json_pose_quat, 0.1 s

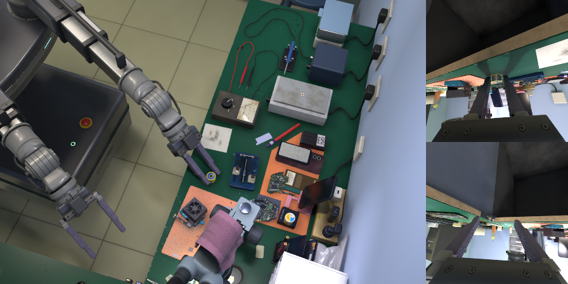R 604 -418 25, 75 -33 -57, 40 92 0, 80. L 775 -158 16, 74 -28 -61, 36 93 0, 29. Camera 936 -665 1157, -15 46 -87, 93 36 3
{"right": {"position": [0.604, -0.418, 0.025], "rotation": [0.453, 0.184, 0.867, -0.093], "gripper": 0.080}, "left": {"position": [0.775, -0.158, 0.016], "rotation": [0.434, 0.164, 0.882, -0.081], "gripper": 0.029}}

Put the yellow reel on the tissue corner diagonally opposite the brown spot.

{"left": {"position": [0.775, -0.157, 0.016], "gripper": 0.016}}
